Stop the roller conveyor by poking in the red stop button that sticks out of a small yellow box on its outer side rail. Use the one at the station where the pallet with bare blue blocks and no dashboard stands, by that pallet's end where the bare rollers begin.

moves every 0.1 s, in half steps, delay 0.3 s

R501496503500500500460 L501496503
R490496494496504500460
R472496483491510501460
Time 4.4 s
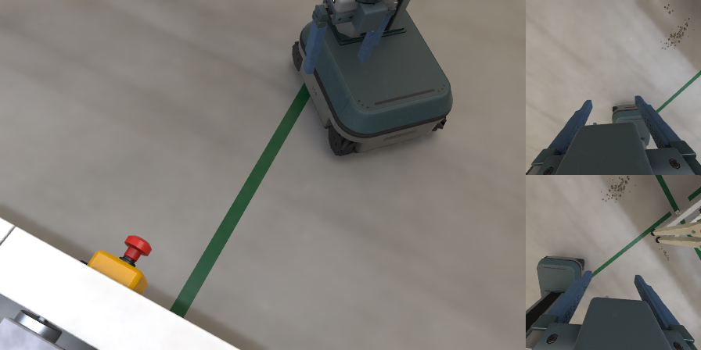C564 R539629361500600500405500469080e550566384 L744629352501600500405501469080e735566376

R449496465487518501500
R429494451480524503460 L499496502
R416490441476528501460
R414488440474530500462
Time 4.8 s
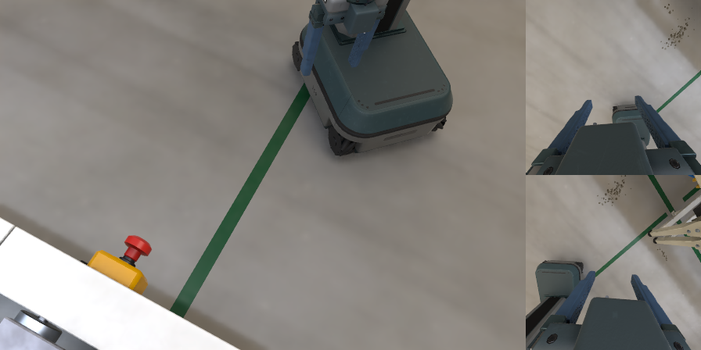C564 R533628357500600495403498476053e545566383 L744629352501600500405501469080e735566376

R414486440475530503500
R416482441475530503500
R413480442475530503500
R413478442475530503500
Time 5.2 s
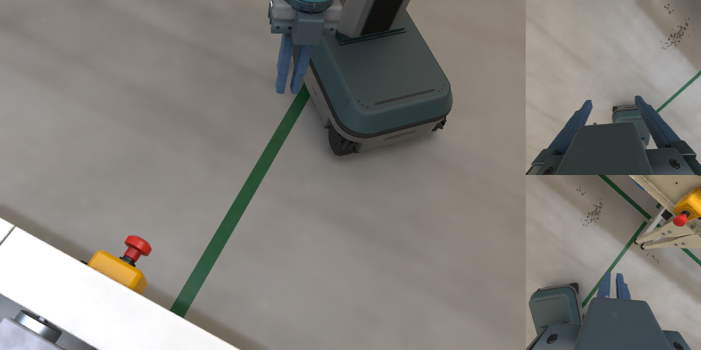C564 R515627344495597478400495498000e532566380 L744629352501600500405501469080e735566376

R413476442473530502500
R413474442473530502500
R414472445475530503500
R419472444477528504500
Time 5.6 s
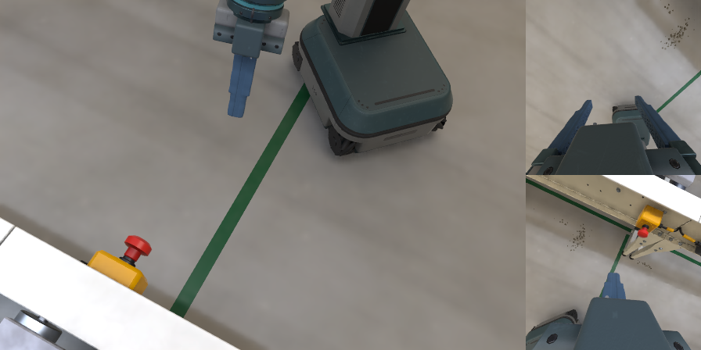C564 R496624331487592463402495521000e519566376 L744629352501600500405501469080e735566376

R431474456480524503500
R446478468484518502500
R469482481488512502500
hold
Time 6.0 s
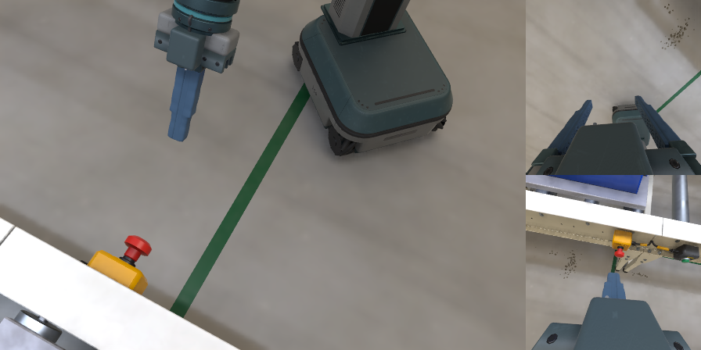C564 R479619319477585452409499541000e509566370 L744629352501600500405501469080e735566376

hold
hold
R501496503
hold
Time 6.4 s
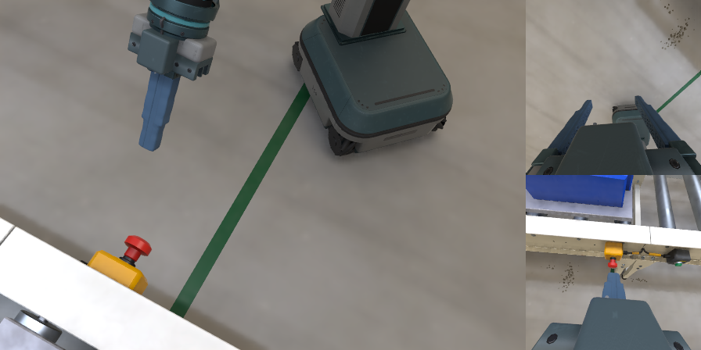C564 R475617317474582449411500546000e507566369 L744629352501600500405501469080e735566376

L501498503
R501502503 L501504503
R501512503e501516498 L501514503e500516500
R501524503e501528498 L501526503e501528498
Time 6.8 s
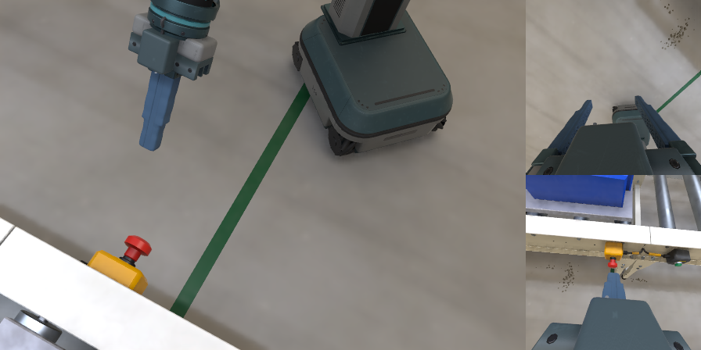C564 R475617317474582449411500546000e507566369 L744629352501600500405501469080e735566376

R501536503e499538497 L502536501e501538498
R501546503e498544495 L502546501e501544498
R501554503e495546491 L501556503e500546500
R501552503e497546492 L501554503e500546500
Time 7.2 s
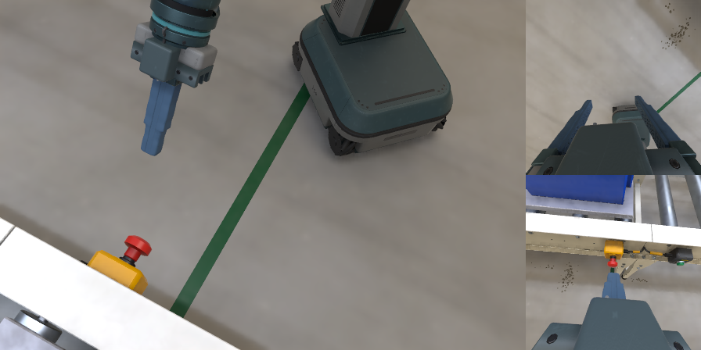C564 R475623317474582449411500546000e507571369 L744634352501600500405501469080e735571376

R501550503e498544495 L501556503e500544500
R501548503e499544497 L501554503e500544500
R501550503e500544496 L501556503e500544500
R501548503e499544497 L501556503e500544500
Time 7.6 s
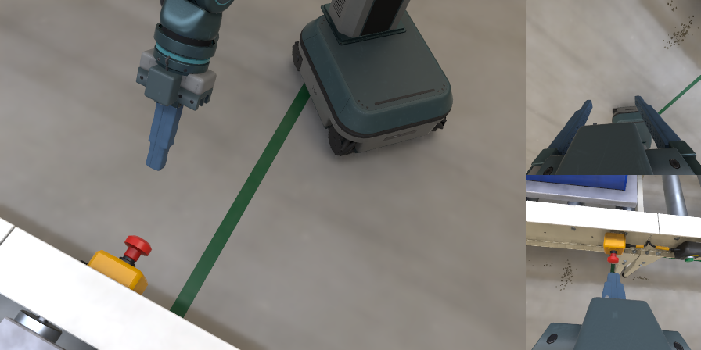C564 R475634317475583450411500546000e506581369 L744644352501600500405501469080e735581376

R501548503e501544498 L501554503e500544500
R501548503e499544497 L501556503e500544500
R501548503e499544497 L501554503e500544500
R502548501e499544497 L501554503e500544500
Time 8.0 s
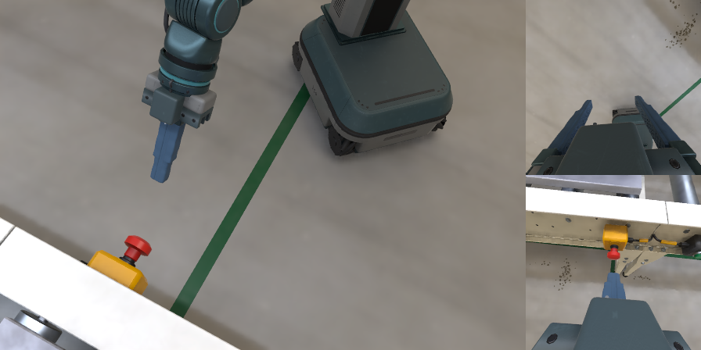C564 R475644317475583450411500546000e506591369 L744654352501600500405501469080e735591376

R502548501e499544497 L501556503e500544500
R501548503e499544497 L502554501e501544498
R501548503e499544497 L502554501e501544498
R501544503e500544500 L501552503e500544500
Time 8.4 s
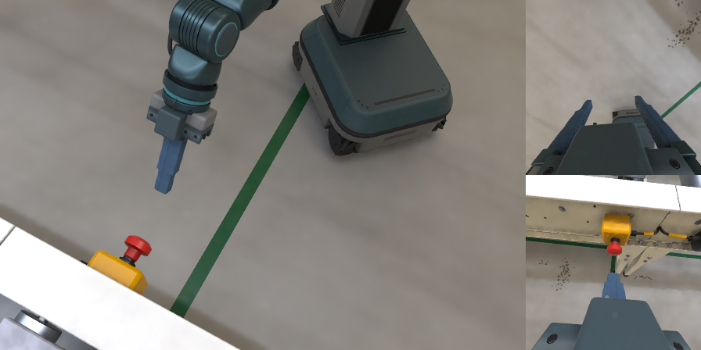C564 R475654317475583450411500546000e506601368 L744664352501600500405501469080e735601376

R501538503e503544503 L501544503e500544500
R501526503e503534503 L501532503e500534500
R501512503e500518500 L501514503e500518500
hold
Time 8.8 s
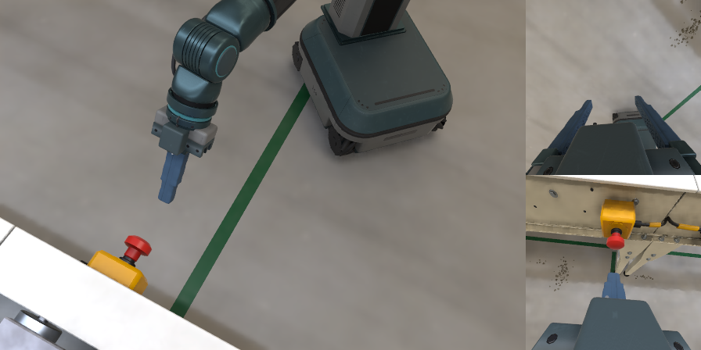C564 R475663317474582449411500546000e507611369 L744674352501600500405501469080e735611376

hold
hold
hold
R489496479
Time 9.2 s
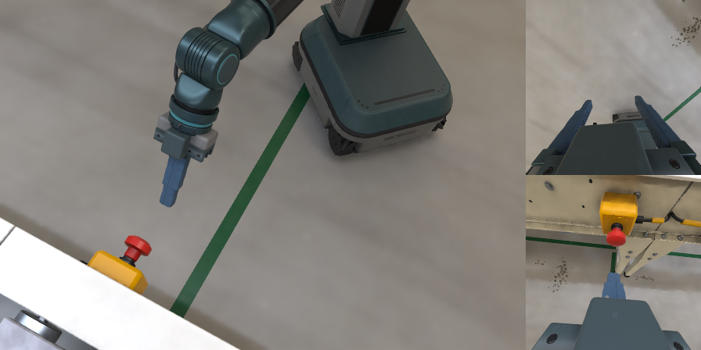C564 R475665317474582449411500546000e507614369 L744676352501600500405501469080e735614376

R476494456
R471496443
R473496448
R479494460
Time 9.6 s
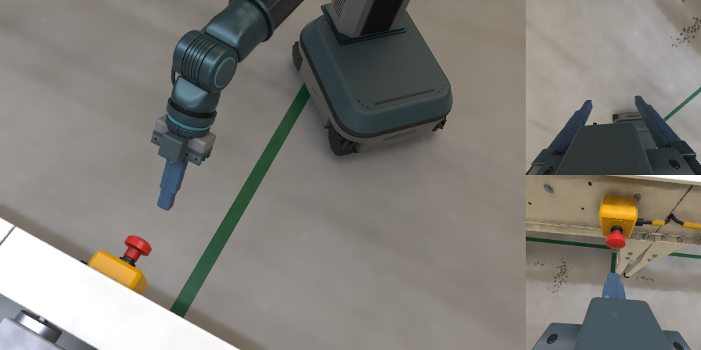C564 R472665312474582449411500546000e504614365 L744676352501600500405501469080e735614376

R487494473
R492494482
R493494486
hold
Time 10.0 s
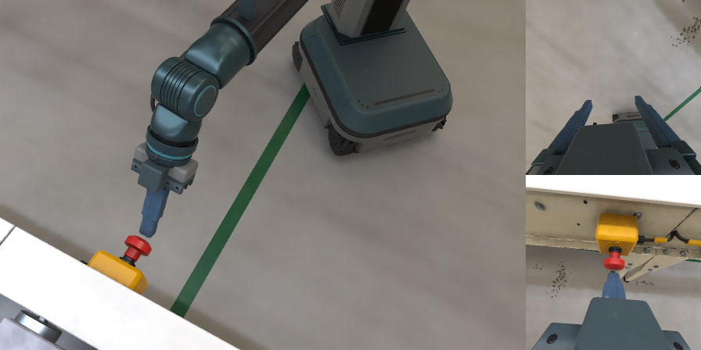C564 R467665303474582449411500546000e499614356 L744676352501600500405501469080e735614376

hold
R501494503
hold
hold
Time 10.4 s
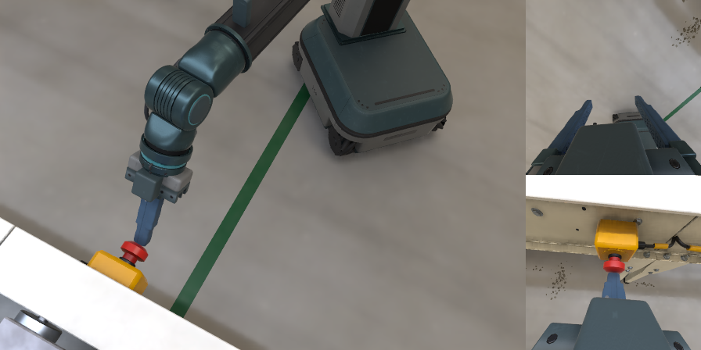C564 R466665301474582449411500546000e498614353 L744676352501600500405501469080e735614376

hold
R512494524500500500540
R523494546500500500540
R534494567500500500540
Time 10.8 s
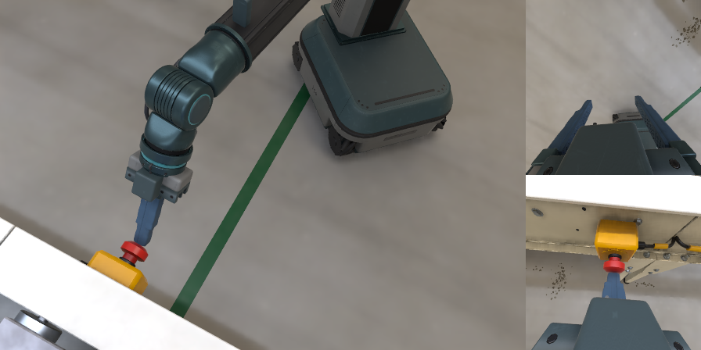C564 R466665301474582449411500546000e498614353 L744676352501600500405501469080e735614376

R538494577500498500540
R540494578500498500540
R537496570500500500540
R528496554500500500540
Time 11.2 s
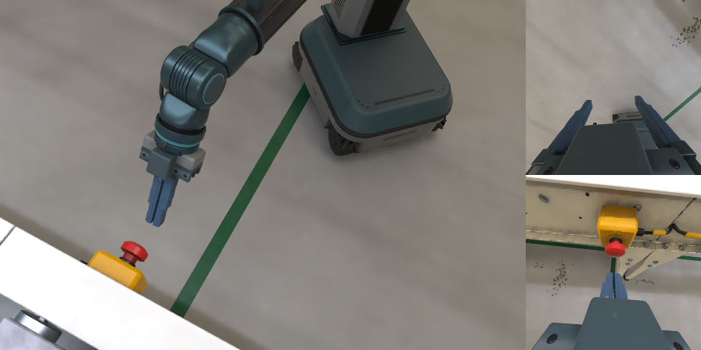C564 R473665313474582449411500546017e505614366 L744677352501600500405501469080e735614376

R518496535500500500535
R510496519
hold
hold
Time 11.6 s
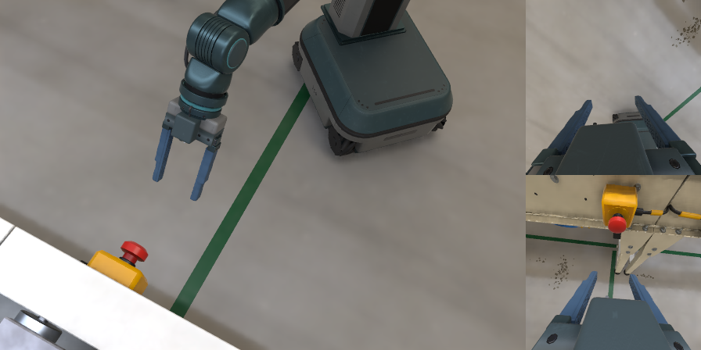C564 R479665325474582449411500545074e511614377 L744676352501600500405501469080e735614376

hold
hold
hold
hold
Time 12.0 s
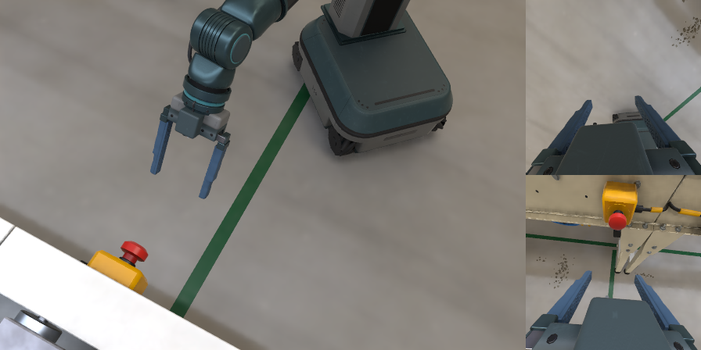C564 R479665325474582449411500545080e511614378 L744676352501600500405501469080e735614376

hold
hold
hold
hold
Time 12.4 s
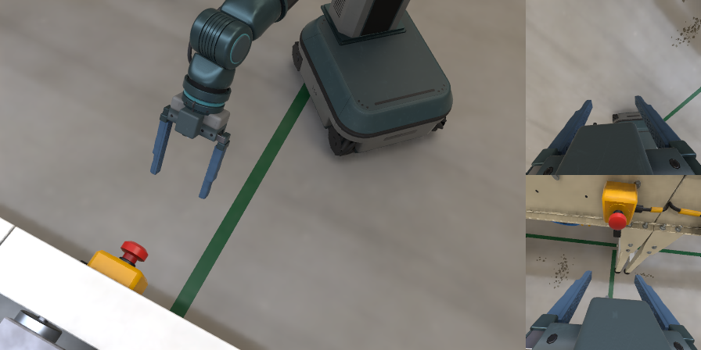C564 R479665325474582449411500545080e511614378 L744676352501600500405501469080e735614376

hold
hold
hold
hold
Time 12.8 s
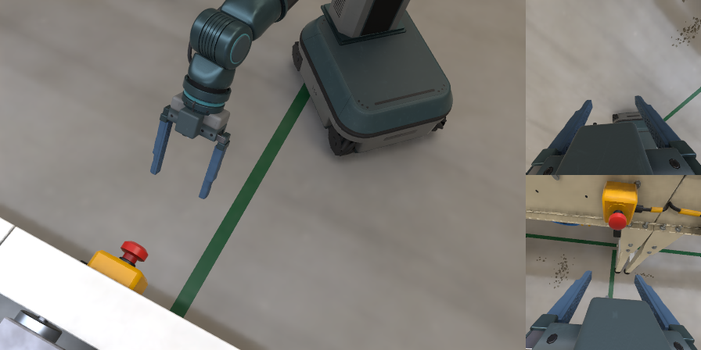C564 R479665325474582449411500545080e511614378 L744676352501600500405501469080e735614376

hold
hold
hold
hold
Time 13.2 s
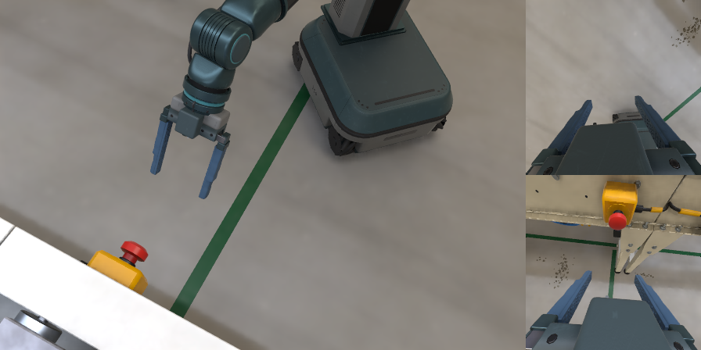C564 R479665325474582449411500545080e511614378 L744676352501600500405501469080e735614376

hold
hold
hold
hold
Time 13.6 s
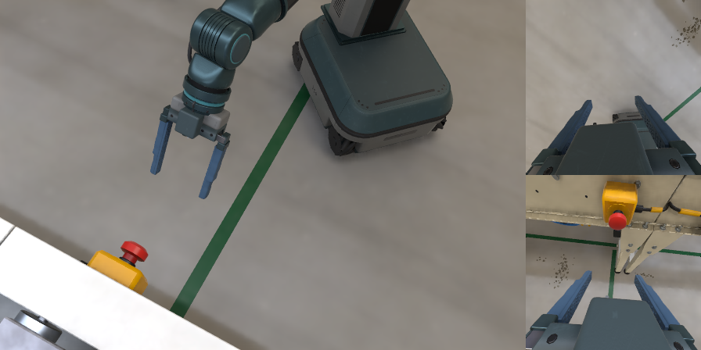C564 R479665325474582449411500545080e511614378 L744676352501600500405501469080e735614376

done
